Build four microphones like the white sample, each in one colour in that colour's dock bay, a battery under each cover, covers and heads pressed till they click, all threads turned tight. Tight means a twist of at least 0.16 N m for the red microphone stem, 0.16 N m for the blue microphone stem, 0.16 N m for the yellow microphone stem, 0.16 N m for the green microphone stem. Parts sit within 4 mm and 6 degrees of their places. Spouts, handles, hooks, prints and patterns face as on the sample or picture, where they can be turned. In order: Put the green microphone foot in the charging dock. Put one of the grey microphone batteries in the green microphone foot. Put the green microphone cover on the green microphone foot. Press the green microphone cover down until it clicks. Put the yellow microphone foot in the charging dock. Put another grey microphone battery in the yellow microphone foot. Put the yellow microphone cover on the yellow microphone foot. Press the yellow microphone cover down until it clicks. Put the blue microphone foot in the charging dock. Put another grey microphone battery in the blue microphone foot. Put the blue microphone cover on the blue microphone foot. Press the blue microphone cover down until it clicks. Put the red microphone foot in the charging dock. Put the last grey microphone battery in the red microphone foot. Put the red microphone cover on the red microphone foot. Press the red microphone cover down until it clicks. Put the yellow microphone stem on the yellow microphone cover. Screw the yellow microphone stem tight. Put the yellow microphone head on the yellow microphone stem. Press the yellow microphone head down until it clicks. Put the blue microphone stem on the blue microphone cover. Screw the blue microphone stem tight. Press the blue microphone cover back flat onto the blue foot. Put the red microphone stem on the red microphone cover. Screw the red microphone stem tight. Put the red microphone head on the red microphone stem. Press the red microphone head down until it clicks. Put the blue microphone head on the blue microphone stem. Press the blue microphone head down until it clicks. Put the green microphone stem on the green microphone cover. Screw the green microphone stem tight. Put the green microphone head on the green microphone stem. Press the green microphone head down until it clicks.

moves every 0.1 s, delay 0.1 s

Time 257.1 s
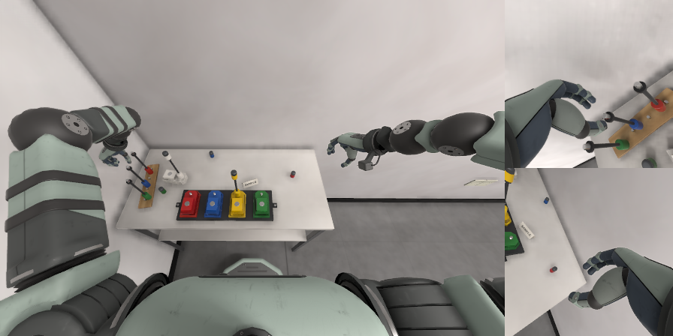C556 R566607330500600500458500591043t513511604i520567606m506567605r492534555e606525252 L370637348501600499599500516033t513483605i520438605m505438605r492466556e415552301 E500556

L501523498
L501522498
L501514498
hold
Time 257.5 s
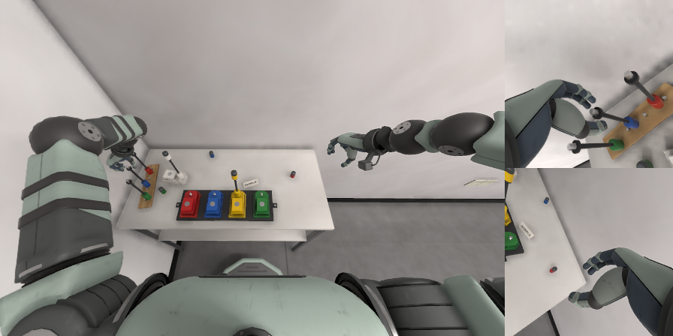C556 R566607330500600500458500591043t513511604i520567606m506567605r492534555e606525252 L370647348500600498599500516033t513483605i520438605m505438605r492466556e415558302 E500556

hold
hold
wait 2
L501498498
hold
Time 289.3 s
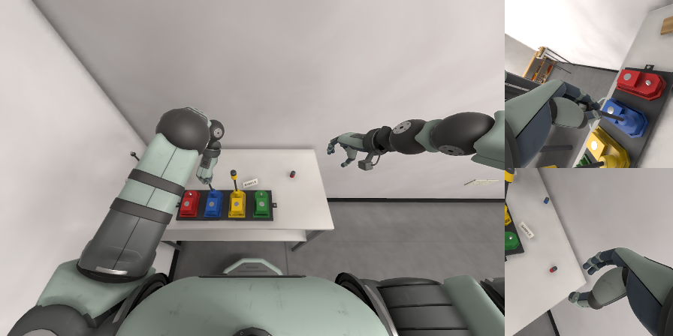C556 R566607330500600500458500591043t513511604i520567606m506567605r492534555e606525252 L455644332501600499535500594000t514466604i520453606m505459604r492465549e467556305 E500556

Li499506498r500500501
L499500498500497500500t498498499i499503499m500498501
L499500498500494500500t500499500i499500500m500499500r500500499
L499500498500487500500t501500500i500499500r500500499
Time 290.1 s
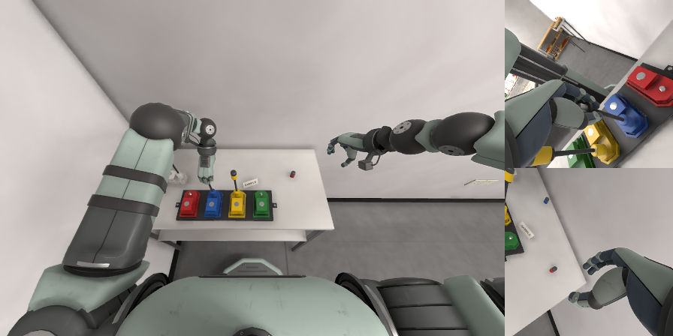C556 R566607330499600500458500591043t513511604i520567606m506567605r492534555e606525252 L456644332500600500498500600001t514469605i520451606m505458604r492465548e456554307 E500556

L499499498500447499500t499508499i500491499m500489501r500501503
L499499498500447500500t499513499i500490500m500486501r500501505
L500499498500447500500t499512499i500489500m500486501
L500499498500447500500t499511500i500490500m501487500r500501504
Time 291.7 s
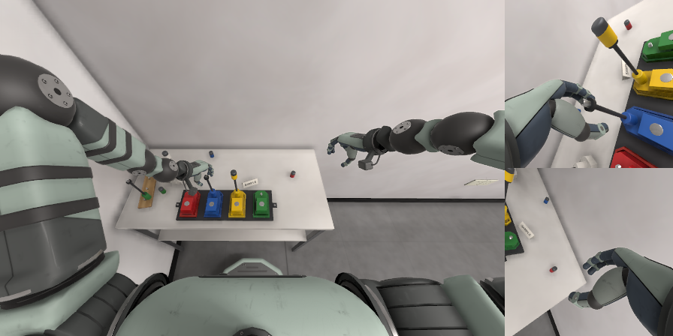C556 R566607330499600500458500591043t513511604i520567606m506567605r492534555e606525253 L452645333502600498451499413041t513487604i520434605m506434605r492466555e428531295 E500556

L483511498496474488500
L486513495497473487500
L490514492498473487500
L494514490499474487500
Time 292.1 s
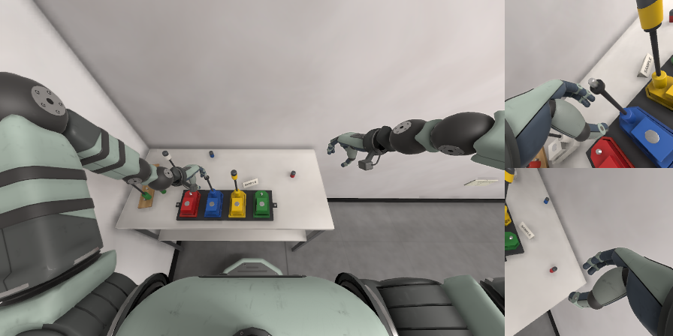C556 R566607330500600500458500591043t513511604i520567606m506567605r492534555e606525252 L447650332521598497487499401041t513487604i520434605m506434605r492466555e421536296 E500556

L497515489501474488500
L500516489502474488500
L503517489503474487500
L506520492504476488500
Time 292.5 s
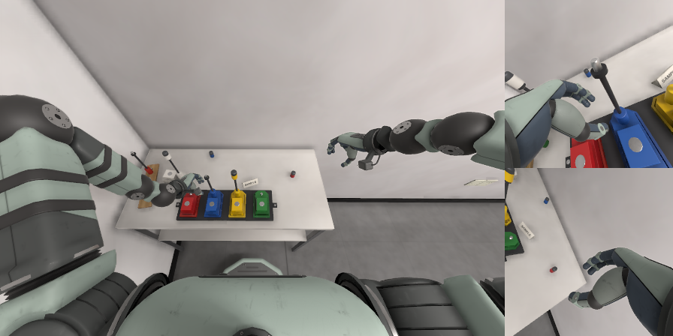C556 R566607330500600500458500591043t513511604i520567606m506567605r492534555e606525253 L447656329537593508525499403041t513487604i520434605m506434605r492466555e415545298 E500556

L510524496504479491500
L513526501503485494500
L517526506
L515521507
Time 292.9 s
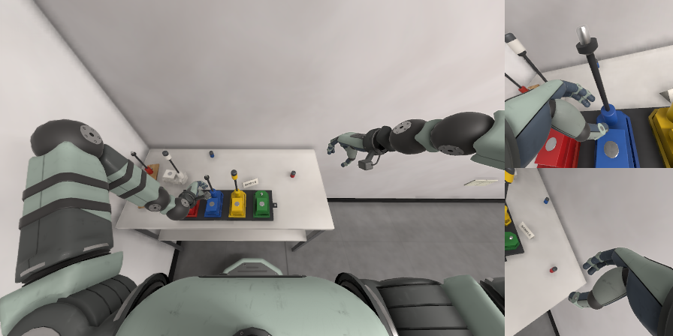C556 R566607330500600500458500591043t513511604i520567606m506567605r492534555e606525253 L452666329544587523549499413041t513487604i520434605m506434605r492466555e414559302 E500556

L508511504
hold
hold
hold
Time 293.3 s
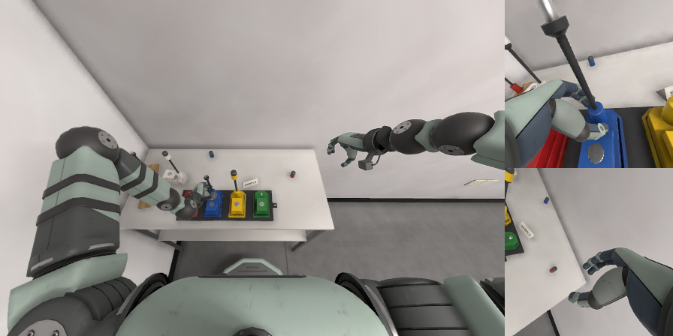C556 R566607330500600500458500591043t513511604i520567606m506567605r492534555e606525252 L455670331543587523549499413041t513487604i520434605m506434605r492466555e417565304 E500556

hold
hold
L500499500
hold
hold
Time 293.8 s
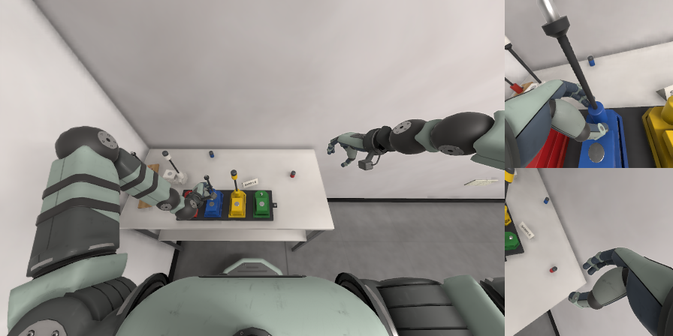C556 R566607330499600500458500591043t513511604i520567606m506567605r492534555e606525252 L455670331543587523549499413041t513487604i520434605m506434605r492466555e417565304 E500556

hold
L500500499501500500500t500496500i500503500m500503500
L501500500t500495500i500505500m500504500
Lm500505500
Lt500496500i500505500m500504500
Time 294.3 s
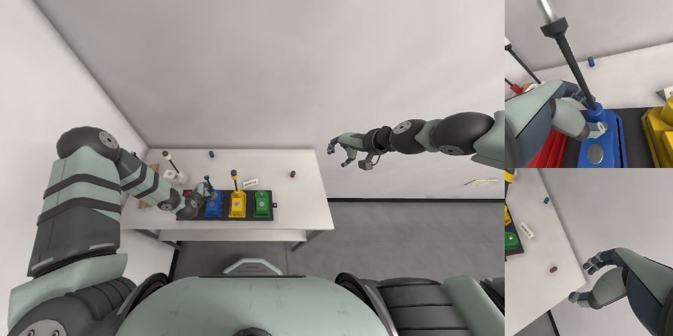C556 R566607330500600500458500591043t513511604i520567606m506567605r492534555e606525253 L455670331543587524549500413035t513484604i520437605m506437605r492466555e417566304 E500556

Lt500496500i500505500m500504500
Lm500504500
Lt499497500i500505500m500504500
L500499499t499497500i500505500m500504500
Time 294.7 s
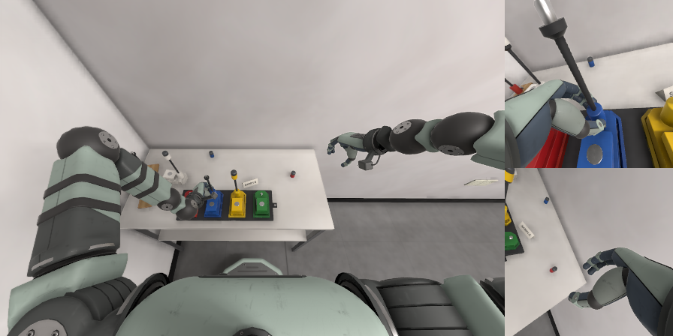C556 R566607330500600500458500591043t513511604i520567606m506567605r492534555e606525252 L455670331543587524549500413026t513480604i520443605m506442605r492466555e417566304 E500556

Lt500497500m500504500
L500500499500502500500t500497500i499500500m500504500
L499501499500511500500t501496499i499503499m500502499e506499502
L499502500500521500500t501485496i498509497m499506497r500500498
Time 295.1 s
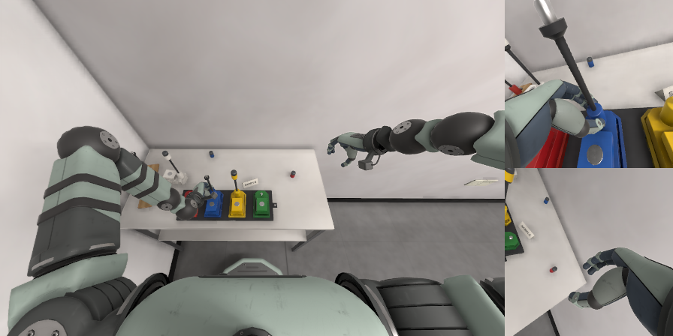C556 R566607330500600500458500591043t513511604i520567606m506567605r492534555e606525252 L455670331544587523547499412022t513479604i520444606m506445605r492466555e418565304 E500556

L498501501501527500500t502475491i498515495m499512495
L498500501501529500500t502472489i498516495m499512495r500500497
L498500501500529500500t501472488i498516494m500512495
L499500501500529500500m500512495r500500498
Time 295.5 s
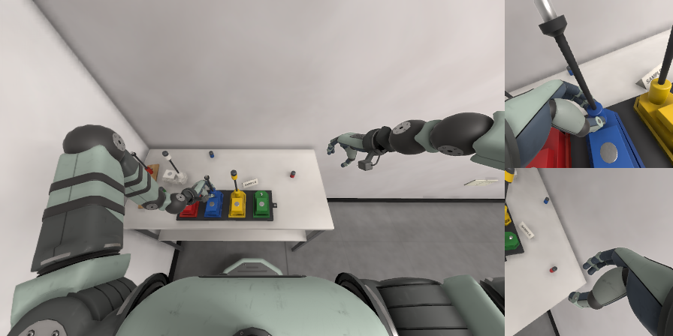C556 R566607330499600500458500591043t513511604i520567606m506567605r492534555e606525253 L455671332549587506512500401018t515477604i520446605m505447604r492466553e420565305 E500556

L499500501500529500500r500500498
L500500500500529500500t498472488r500500498
L500500500500529500500
L500500499499527500500t496471488i498516495r500500498
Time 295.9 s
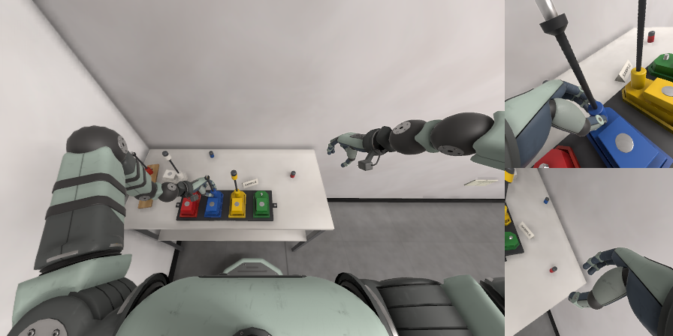C556 R566607330500600500458500591043t513511604i520567606m506567605r492534555e606525252 L455671332548587487472501404018t517477604i520446605m505447604r492466550e420566305 E500556

L501500498499515500500
L501500497499500500500t494472487i498517494m500510496r500499498
L500500496499495500500
hold
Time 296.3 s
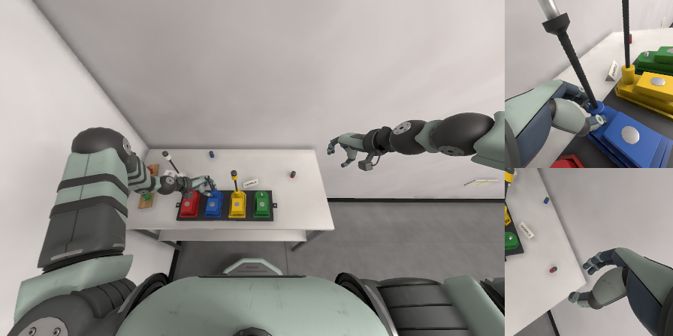C557 R566607330500600500458500591043t513511604i520567606m506567605r492534555e606525252 L455671332545587480458500409018t517476604i520445605m505447604r492466548e421568306 E500556

hold
L501500497t494472488r500499499
Lt496478492i498514496m500509497
Lt497491498i499505499m500503499
L501500497500500499500t501500500i500499500m500499500r500501501
Lt500501500r500501501
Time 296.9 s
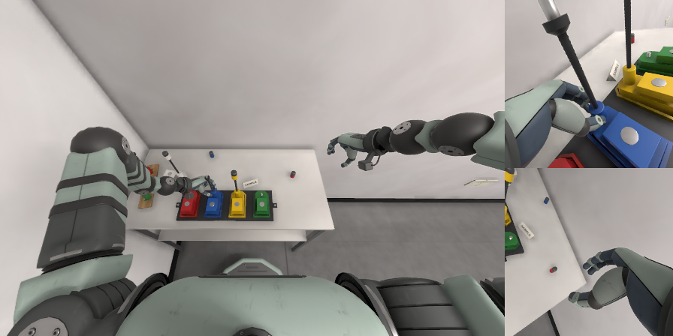C556 R566607330500600500458500591043t513511604i520567606m506567605r492534555e606525252 L455671332545587480459500409019t516477604i520444606m505447604r492464547e421567306 E500556

Lm500499500
Lt500501500i500500499m500499500
Lt500503500i500499500m500497500
Lt499506500i500495500m500493501r500500502
Lt498506500i500494500m500490501r500501504
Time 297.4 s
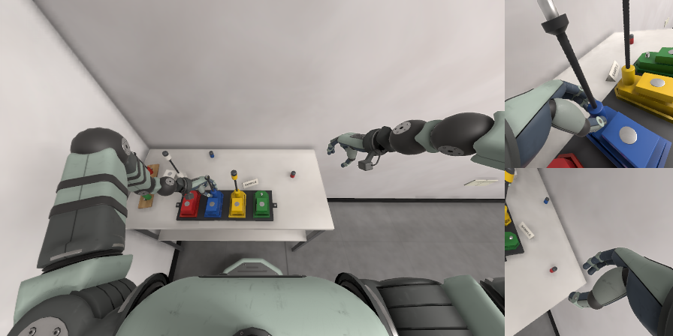C556 R566607330500600500458500591043t513511604i520567606m506567605r492534555e606525252 L455671332546587480459501409023t516478604i520442605m505445604r492465548e421568306 E500556

Lt498504500i500496500m500494501r500501505
Lt498502500i500499500m500498500r500501505
Lt498500500
L499499499500499500500r500500502
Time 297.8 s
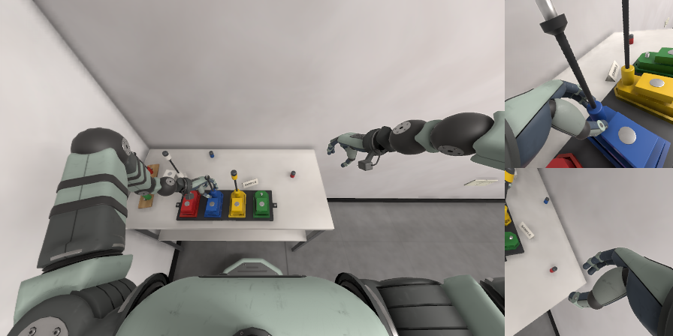C556 R566607330500600500458500591043t513511604i520567606m506567605r492534555e606525253 L455671332546586480459500409035t514484604i520437606m505437605r492466553e421568306 E500556

L499499498500492500500
L499499498500482500500
L499499497500471500500t499500500r500500501
L500499496500462500500
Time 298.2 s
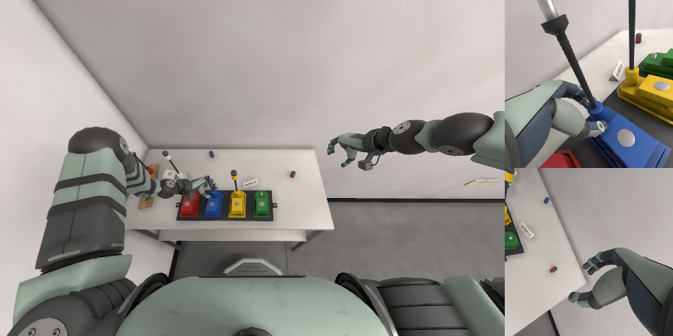C556 R566607330500600500458500591043t513511604i520567606m506567605r492534555e606525252 L455671332548586485470500404034t513484604i520437606m505437605r492466555e420567306 E500556

L500499495500458500500
L501499495500459501500
L501499496500465501500
L501499497501473500500
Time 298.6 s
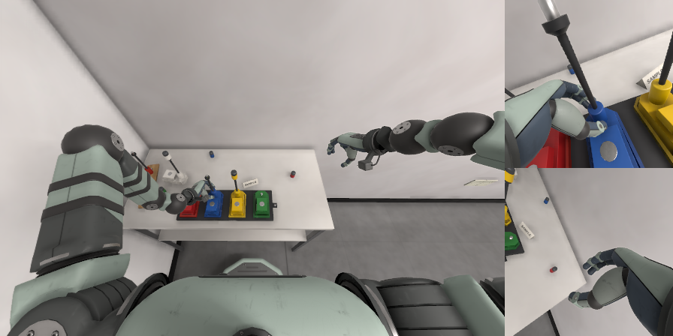C556 R566607330500600500458500591043t513511604i520567606m506567605r492534555e606525253 L455671331548587512526499403034t512484604i520437606m505437605r492467556e420565305 E500556

L499499499501484500500
L498499499
hold
hold
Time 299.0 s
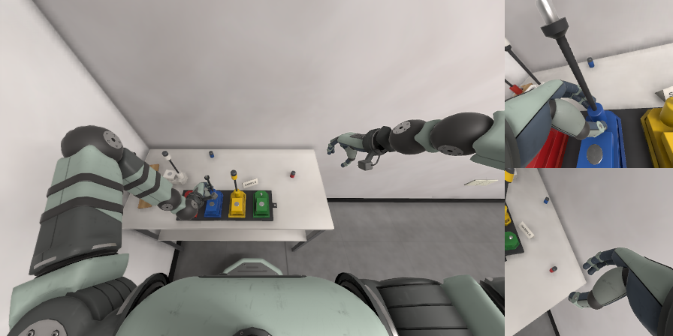C556 R566607330499600500458500591043t513511604i520567606m506567605r492534555e606525253 L455670331543587524549500413034t512484604i520437606m505437605r492467556e419566305 E500556

Lt500499500i500503500m500501500
Lt500496500i500506500m500504500
Lt500495500i500506500m500505500
Li500506500
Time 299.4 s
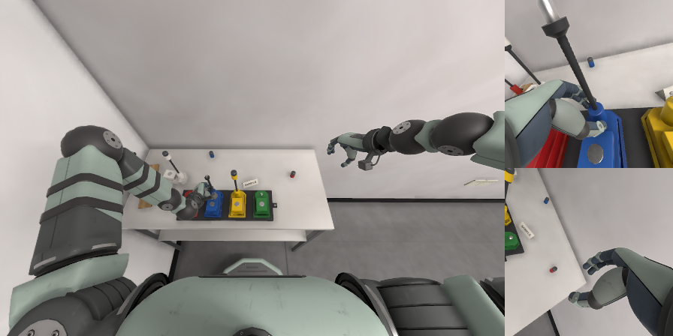C556 R566607330500600500458500591043t513511604i520567606m506567605r492534555e606525253 L455670331543587524549500413031t512483604i520440606m505438605r492467556e419566305 E500556

Lt500496500i500506500m500505500
Lt500496500i500506500m500505500
Lt500501500i500501499
Lm501505500
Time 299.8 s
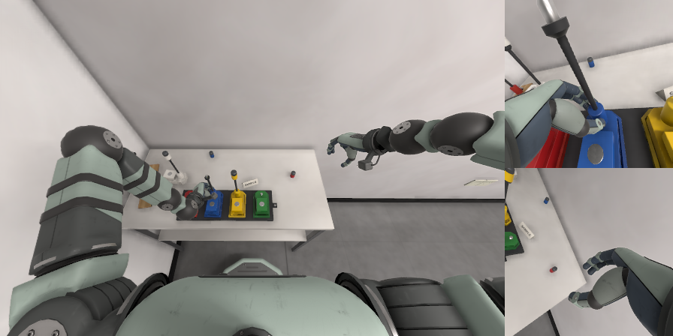C556 R566607330500600500458500591043t513511604i520567606m506567605r492534555e606525253 L455670331543587524549500413022t513479605i520445606m505444605r492467556e419566305 E500556

Lm501505500
Lt500498500i499502500m501500500
Lt501487498i499507499m499504498r500500499
Lt502476493i498512497m499509495r500500497
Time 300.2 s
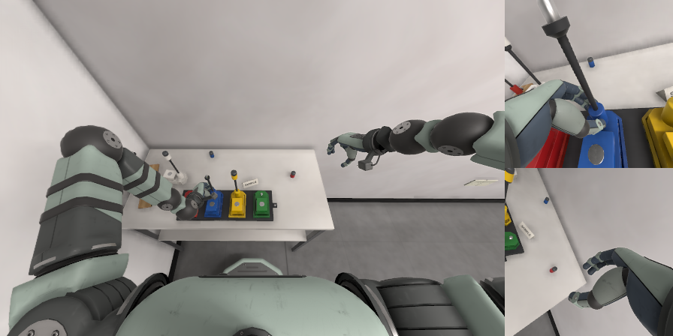C556 R566607330500600500458500591043t513511604i520567606m506567605r492534555e606525252 L455670331543587524549500413021t512480605i520445606m506447606r492467556e419565305 E500556

L500500499500501500500t503469488i498517494m499514493
L500501499500509500500t504471488
L500502500499519500500t504470487i497518493m499516492r500500498e513498504
L501502501499526500500r500500498
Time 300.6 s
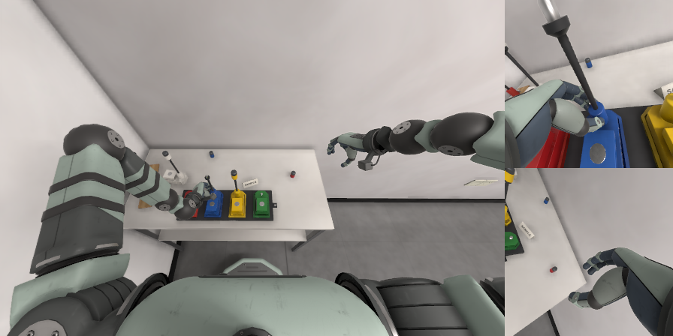C556 R566607330500600500458500591043t513511604i520567606m506567605r492534555e606525253 L455670331545587521542500409017t513477604i521446606m505447605r492466553e420565306 E500556

L502501501500528500500m499515493r500500498
L502501500500529500500i497517494m500513495r500500498
L502501500500529500500
L503501499499528499500t496468486m501511496r500500498
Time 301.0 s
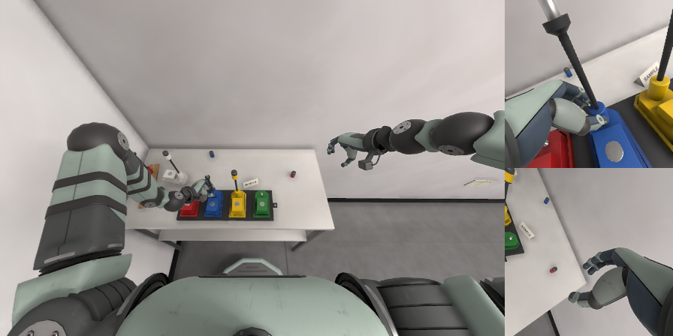C556 R566607330500600500458500591043t513511604i520567606m506567605r492534555e607525253 L455671332549587503506500400017t519478605i519447605m504450603r492466550e423565306 E500556

L504500499499526499500
L504501497499515500500t494468486m500509497r500499498
L504502496499501500500
L504502495499495500500t503477490i498521492m499508497
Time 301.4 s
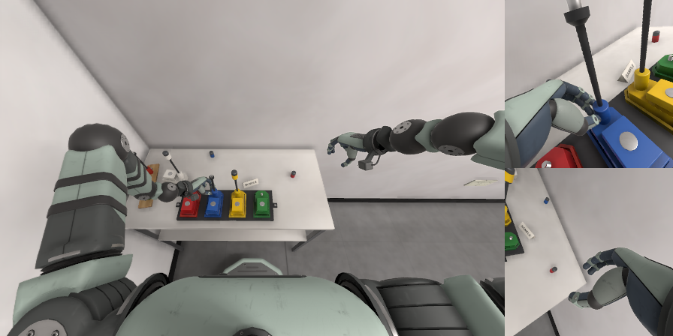C556 R566606330500600500458500591043t513511604i520567606m506567605r492534555e607525252 L455670332548587491480500402002t508466601i519447605m505457602r492466548e423565306 E500556

Lt509482491i498519493m500508496r500499499
L503503494t508483492m500510495
Li493513495m499512494
Lt505486493i494513495r500499499
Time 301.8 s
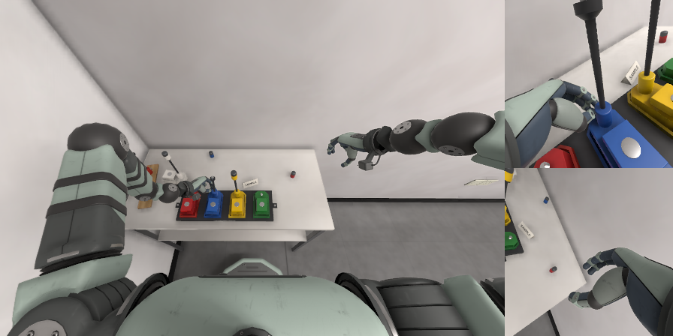C557 R566607330500600500458500591043t513511604i520567606m506567605r492534555e606525251 L455670333549587493485501401000t511458599i522453604m506454604r492465547e422565305 E500556

hold
Lt504496498i498508497m502507496r500500501
Lt501518506i502495500m502489502r500501504
Lt500533508i502485500m502477504r500501506
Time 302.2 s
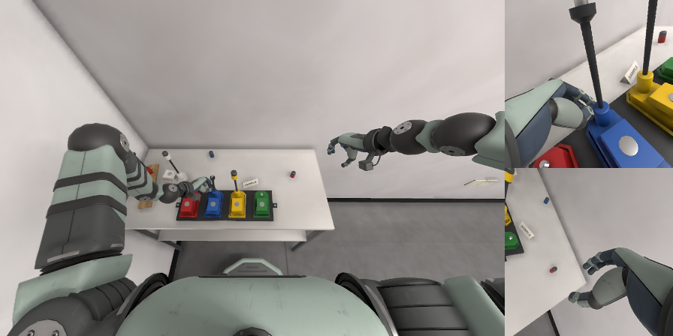C557 R566607330500600500458500591043t513511604i520567606m506567605r492534555e606525252 L455670333549587493485501401000t513452596i519450605m503459601r492464547e422565306 E500556

Lt499538508i501483500m501476504r500501506
Lt499543508r500501505
Lt501521502i500495500
Lt500510500
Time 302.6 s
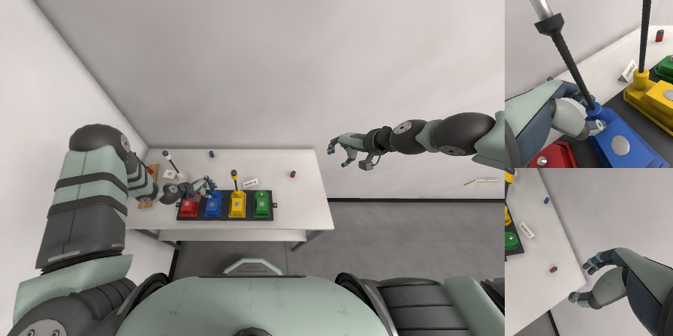C556 R566606330500600500458500591043t513511604i520567606m506567605r492534555e606525252 L455671332549587492484500401039t512486604i520433605m505435605r492466554e422566306 E500556

Lt500501500r500500501
L499500500
L499500500501499500500t499498500
L499499499501492500500t499496500
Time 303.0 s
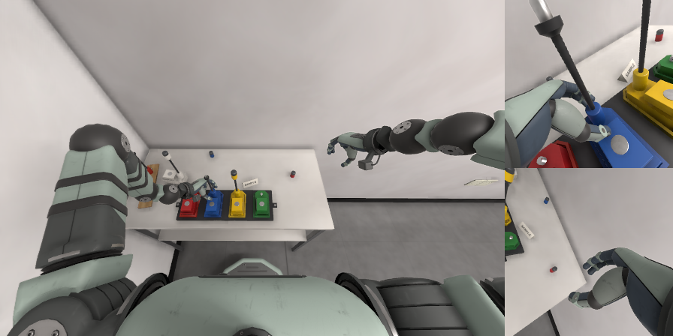C556 R566607330500600500458500591043t513511604i520567606m506567605r492534555e606525253 L455671332549587492484499401046t514493605i520434605m505434606r492466555e422565306 E500556

L500498498500485500500
L498496498500487500500t499495500
L495494498
L492491499
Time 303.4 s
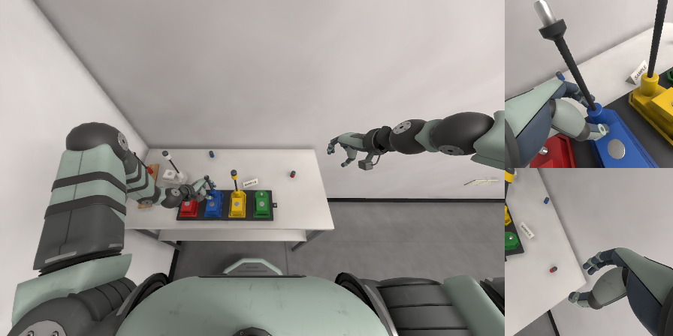C556 R566607330500600500458500591043t513511604i520567606m506567605r492534555e606525252 L454670332549587499499499400042t513489605i520434605m505434606r492466555e422564306 E500556

L489489499
L483485499
L478481498
L473477499
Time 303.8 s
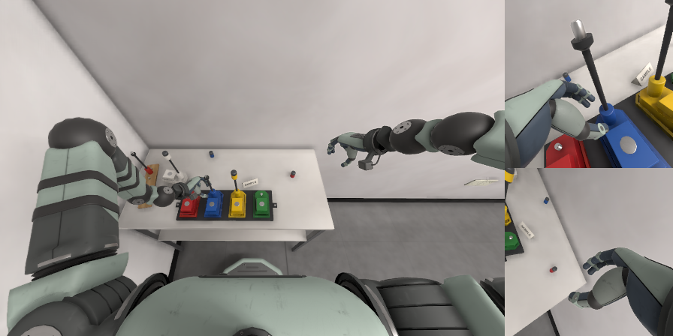C556 R566607330500600500458500591043t513511604i520567606m506567605r492534555e606525252 L449665331549587499500500400041t512488605i520434605m505434606r492466555e419560304 E500556

L471475499500499500500
L470479500500494501500
L468485500500489504500
L460487502499482507500
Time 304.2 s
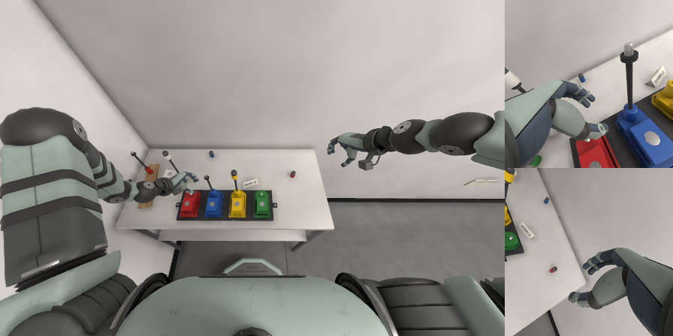C556 R566607330500600500458500591043t513511604i520567606m506567605r492534555e606525253 L437656332548588502505500400041t512488605i520434605m505434606r492466555e414551300 E500556

L452485504498476509500
L447483506497473510500
L445481509497473510500
L446481513496473510500
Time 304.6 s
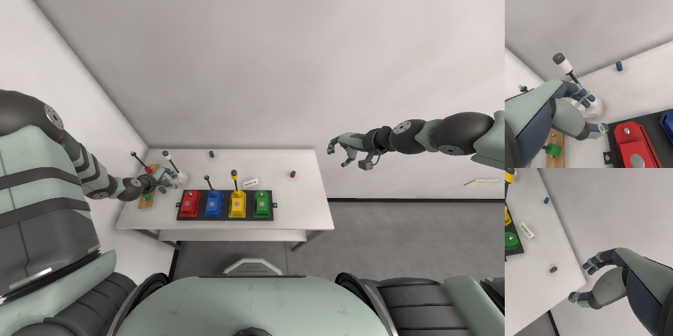C556 R566607330500600500458500591043t513511604i520567606m506567605r492534555e606525253 L417650335534593513538499407041t512488605i520434605m505434606r492466555e414541296 E500556

L447481518495473509500
L449481523493472509500e531491507
L451481528492472508500e528499510
L453482532492472508500e522509513
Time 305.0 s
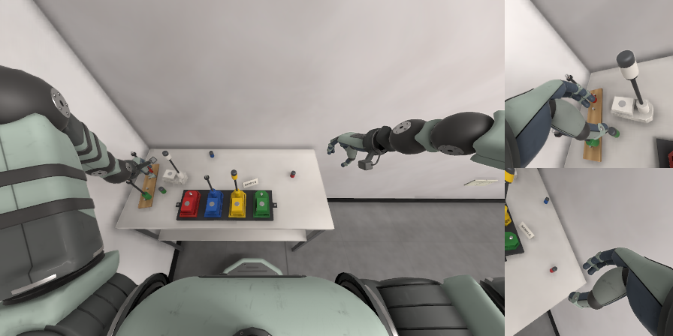C556 R566607330500600500458500591043t513511604i520567606m506567605r492534555e606525253 L394643343516598515570499429041t512488605i520434605m505434606r492466555e424534296 E500556

L455484535492472507500
L458486537491473505500
L461489538491475504500
L468495533492478503500
